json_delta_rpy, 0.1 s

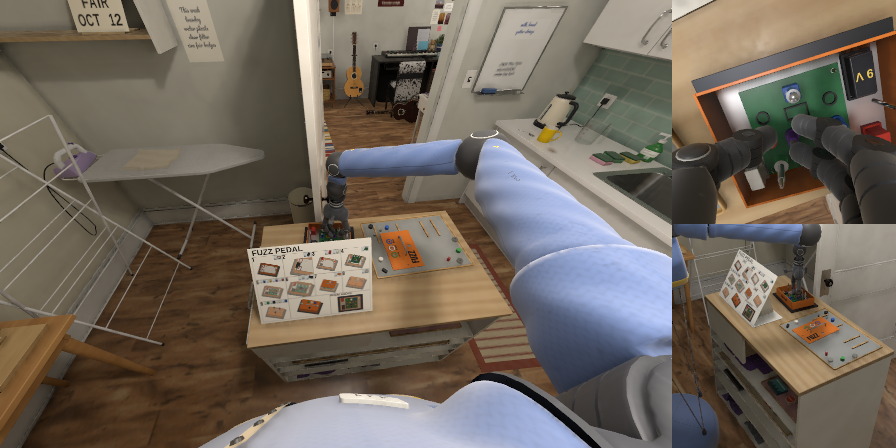R 818 -100 74, 0 2 -100, 46 89 2, 12, tips 0 -18 176, 15 17 178, -15 17 178. Base. Camera 138 -16 863, 68 -9 -73, -13 -99 0

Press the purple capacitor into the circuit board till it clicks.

{"arm": {"position": {"x": -0.2, "y": 0.7, "z": -4.1}, "grip": 0.09}}
